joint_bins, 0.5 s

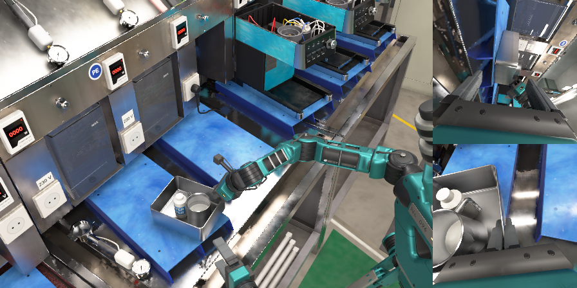R joints 84 38 -68 81 -139 95 70, 636 -312 896, 53 -40 -74, -60 -80 0, 7. L joints 64 9 -50 56 -57 40 18, 647 -85 895, 33 -94 -3, 1 -3 100, 94. Torso joints 18. Camera 731 574 1893, -10 -75 -66, -99 16 -4

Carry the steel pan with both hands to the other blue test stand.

126 129 128 151 129 143 143 0 128 128 128 128 128 128 128 255 128
